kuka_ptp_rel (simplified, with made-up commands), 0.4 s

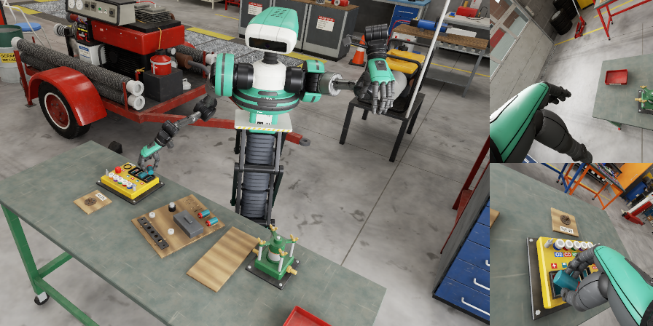R joints -32 13 36 125 0 -78 51, 231 -525 107, 0 0 -100, 33 -95 1, 21, tips 15 30 124, 23 65 125, 6 66 125, -10 43 56, -22 42 51. L joints 106 39 -51 71 61 -108 27, 537 288 643, 0 0 -100, -99 -12 0, 96, tips 15 12 123, 21 -106 124, 4 -106 125, -13 -107 122, -28 -104 102. Torso joints 442. Base. Camera 1637 -149 1103, -83 4 -55, 0 100 7

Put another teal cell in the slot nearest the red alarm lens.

R: PTP_REL {A1 11.62, A2 -0.02, A3 4.45, A4 -9.35, A5 -10.98, A6 -14.44, A7 15.39}
R: GRIP(6.4)
L: PTP_REL {A1 -0.15, A2 0.11, A3 0.02, A4 0.16, A5 0.03, A6 0.06, A7 0.05}
SET_torso({t1 0.9})
